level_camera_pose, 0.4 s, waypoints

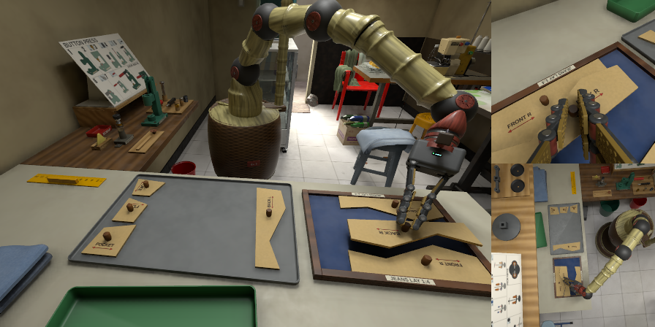R 359 388 364, -44 69 -57, -79 0 61, 14. Camera 470, 0 55 84, 100 1 0
R590597341456569443421500561014

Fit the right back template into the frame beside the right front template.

R589599341456569443420500560000
